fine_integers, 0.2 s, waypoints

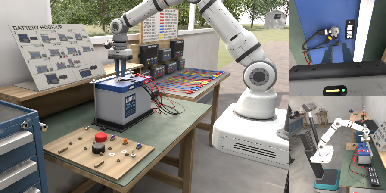R 667 66 237, 0 0 -100, 100 6 0, 22. Base. Camera -48 1008 487, 50 -82 -30, -85 -52 1
66712,6603,23650,-21479,-22911,-39,2184,0,0,0

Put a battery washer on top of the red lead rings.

66067,7679,27568,-21681,-22727,-47,2184,6,2,0
